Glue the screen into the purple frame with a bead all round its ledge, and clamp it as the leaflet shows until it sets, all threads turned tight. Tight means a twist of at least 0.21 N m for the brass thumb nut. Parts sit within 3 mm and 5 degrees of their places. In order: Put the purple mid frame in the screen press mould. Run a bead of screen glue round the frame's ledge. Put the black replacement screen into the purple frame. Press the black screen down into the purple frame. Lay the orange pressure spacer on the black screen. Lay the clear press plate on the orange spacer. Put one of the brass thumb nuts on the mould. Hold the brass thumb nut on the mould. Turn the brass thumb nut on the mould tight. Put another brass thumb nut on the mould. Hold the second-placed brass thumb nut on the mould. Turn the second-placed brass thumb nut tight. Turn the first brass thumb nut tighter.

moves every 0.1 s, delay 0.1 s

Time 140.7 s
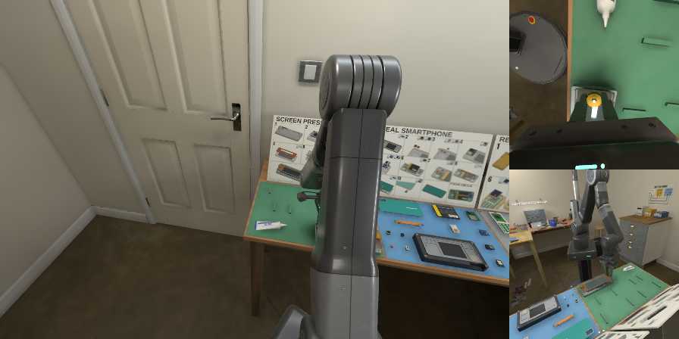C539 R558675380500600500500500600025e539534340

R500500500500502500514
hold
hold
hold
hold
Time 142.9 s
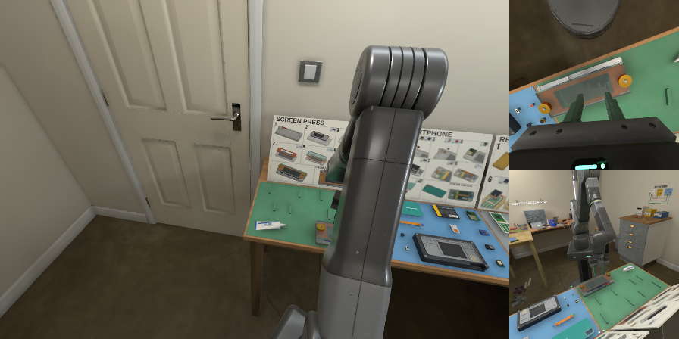C539 R577666376500600500405500531039e549530333

R519499496500463500500
R520499496500463500500
R519499495500462499500
R519499495500462499500
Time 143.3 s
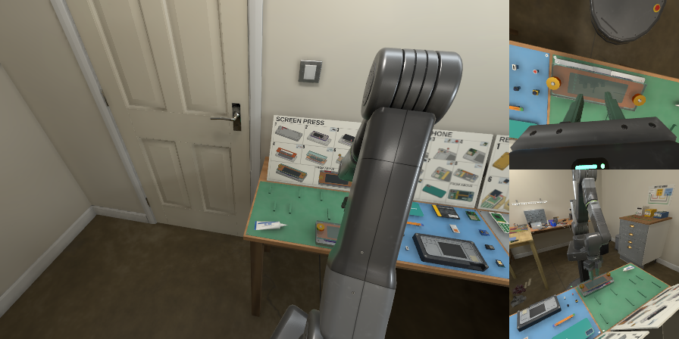C539 R586666374500600500403500474039e554531332

R519499495500463500500
R519500495500463500500
R519500495500463500500
R519499496500463500500
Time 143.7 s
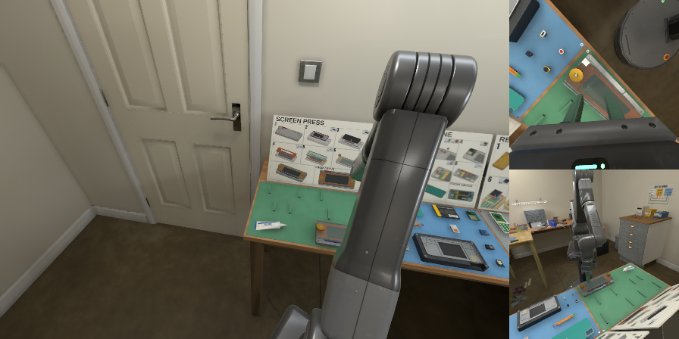C539 R594666373499600500432499426039e559532332

R519499496501463500500
R518500495501463499500
R517501495500467499500
R514504496500472500500
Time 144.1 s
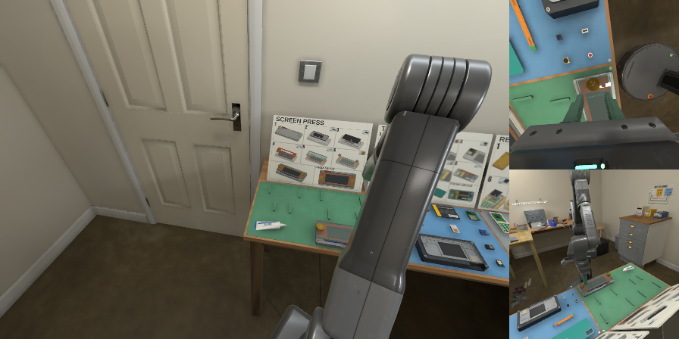C539 R602666371500600500475500403039e562533331

R509512498500482500500
R504518499500492499500
R501516499
R499512499500499500461
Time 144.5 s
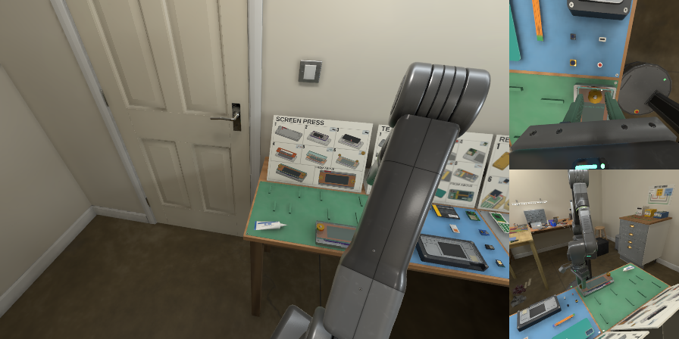C539 R605673371500600500498500400039e567537335

R499506499
hold
hold
hold
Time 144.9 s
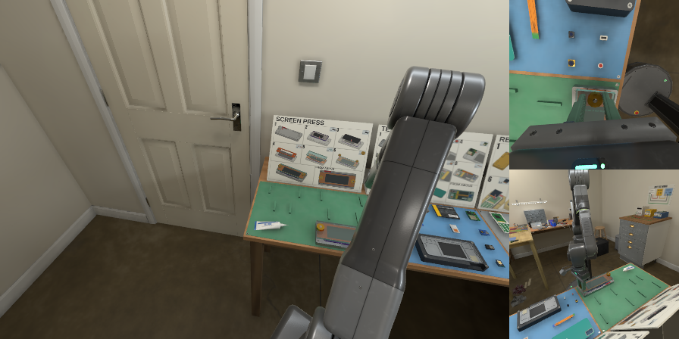C539 R605675370500600499498499400027e568539336

hold
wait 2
R500499501501522500500
R500499501501544500500
R499499501500551500500
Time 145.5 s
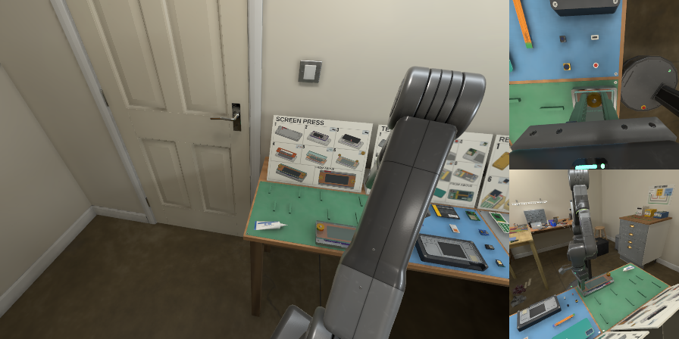C539 R605675370500600500476500403025e568539336

R499499501500551500500
R500499501500551500500
R500499501500551500500
R500499501500552500500
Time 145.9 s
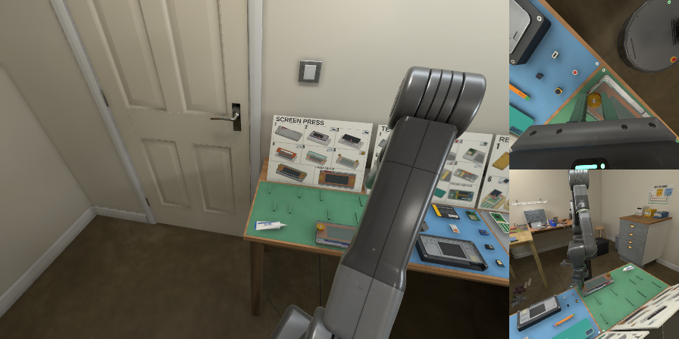C539 R605675370500600500410500455025e568538336

R500499501500552500500
R500499501500552500500
R500499501500552500500
R500500501500551500500
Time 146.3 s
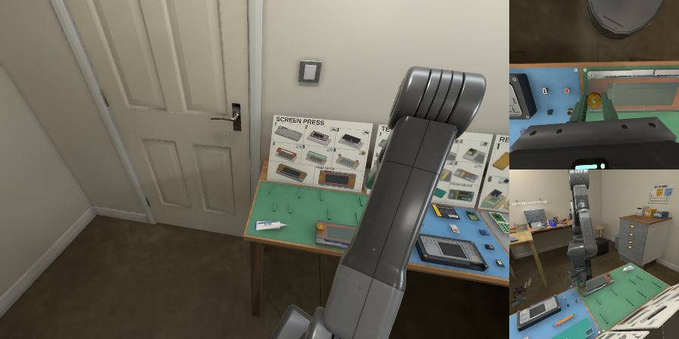C539 R605675370500600500405500532025e568538336

R500500501500551500500
R500500501500552500500
R501500501500552499500
R501500501500552499500
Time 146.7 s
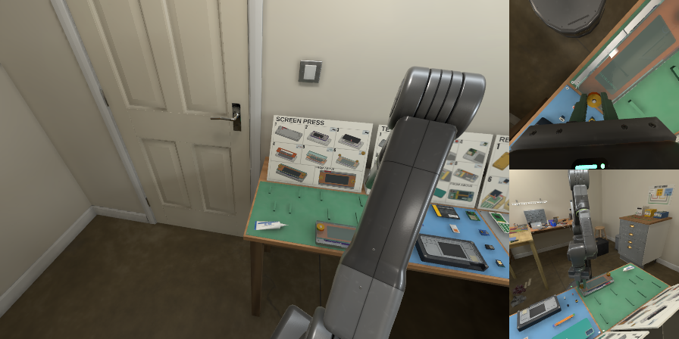C539 R605675370499600500454500589025e568539336

R501500501500552499500
R501500501500552499500
R501500501500552499500
R501500501500552500500
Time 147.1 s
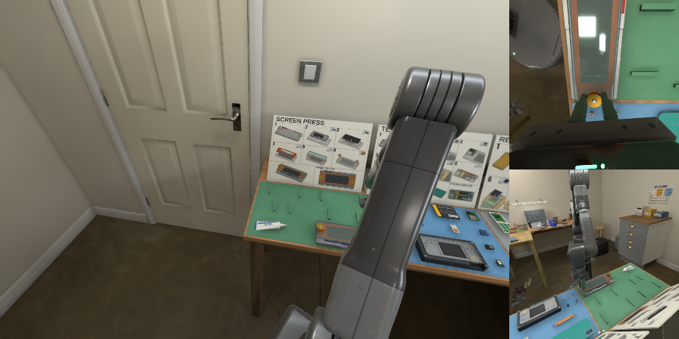C539 R605675370500600500520501598025e568539337

R501500501500548500500
R501500500500530499500
R501499500501512499500
hold
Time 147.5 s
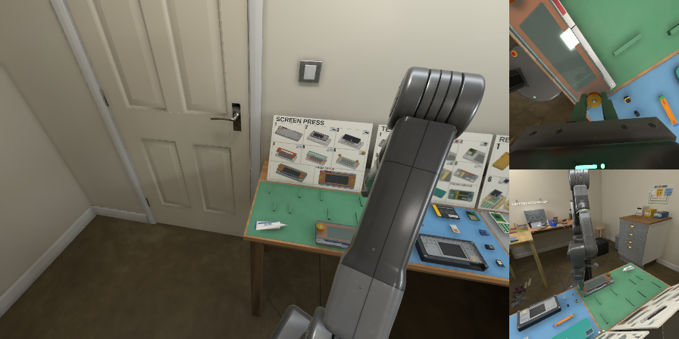C539 R605675370500600500568501574025e568539336

hold
R501499500500501500514
hold
hold
hold
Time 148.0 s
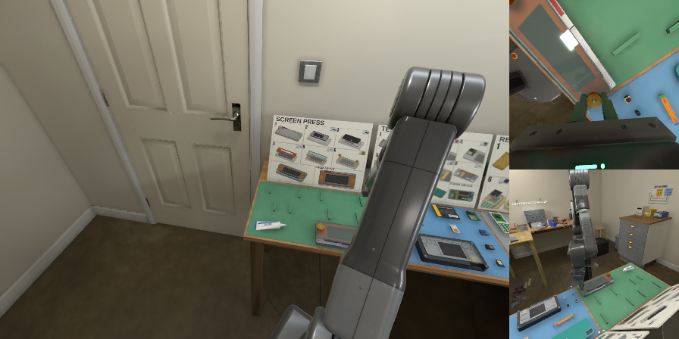C539 R605675370499600500569501573025e568539336

hold
hold
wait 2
R499500500
hold
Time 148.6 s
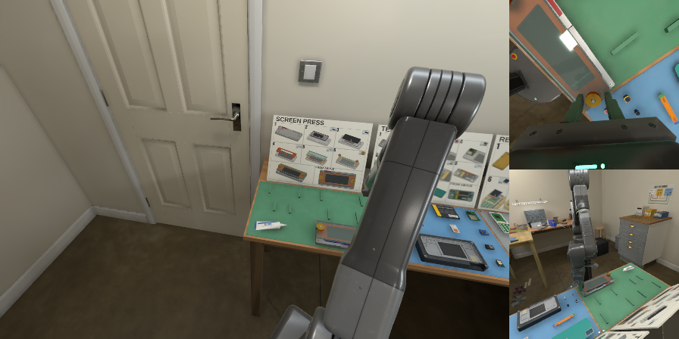C539 R605675371499600500569500572039e568539336

R498500500
hold
hold
hold
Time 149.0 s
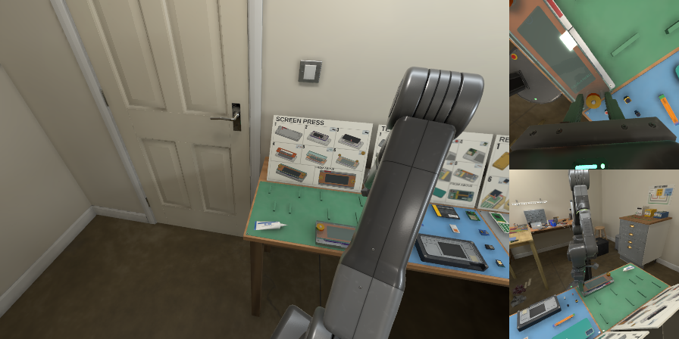C539 R605675371499600500569500572039e568539337

R500494499
R499486499500500500540
R497475497500500500540
R492466495500500500540
R481463490500500500540
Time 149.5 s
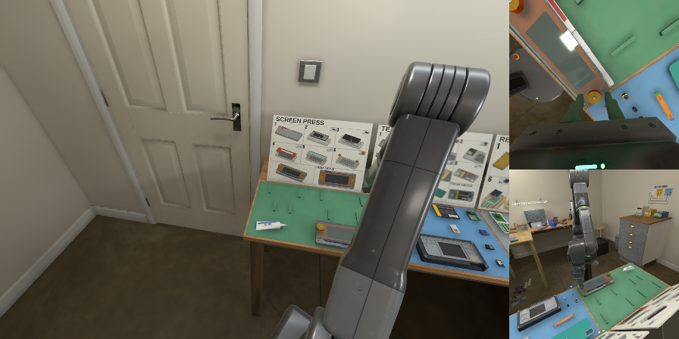C539 R604667370500600500569500572039e563533330

R470464484500500500540
R468468483500500500540
R472474485500500500529
R480482489
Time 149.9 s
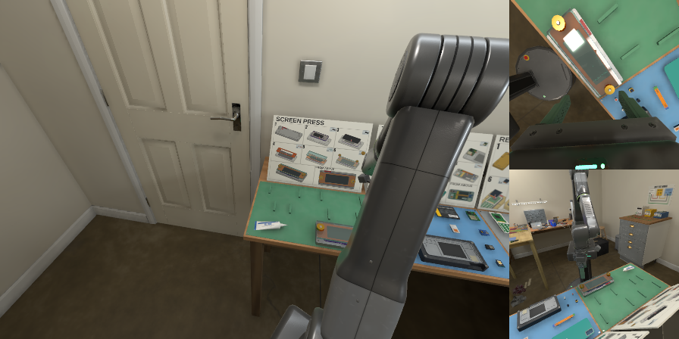C539 R592652364500600500569500572110e552522317

R488489493
R495495497
hold
hold
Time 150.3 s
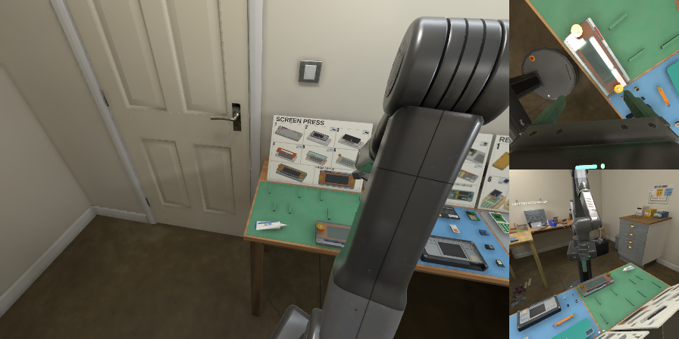C539 R588648362500600500569500572110e550520313

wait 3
R500499499
hold
R500499498
hold
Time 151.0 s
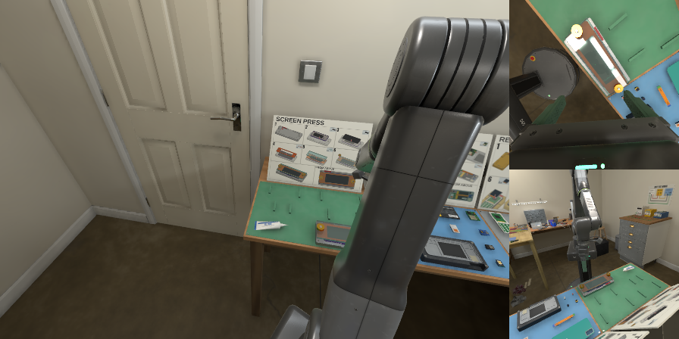C539 R588648362500600500569500572110e550520313

R500499499
hold
hold
hold
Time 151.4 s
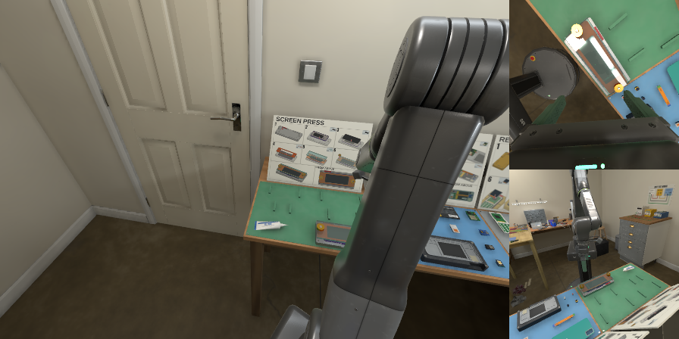C539 R588648362500600500569500572110e550520313

hold
hold
hold
hold
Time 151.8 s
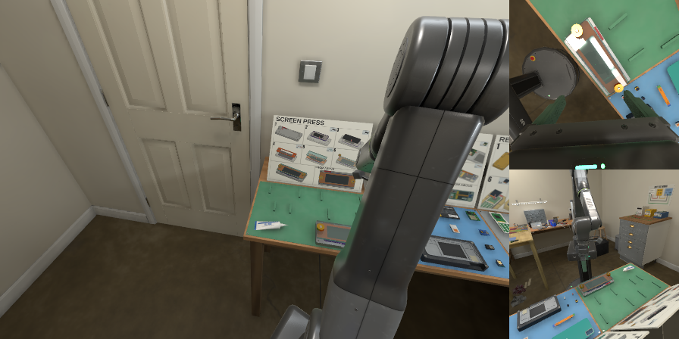C539 R588648362500600500569500572110e550520313

hold
hold
hold
hold
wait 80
done
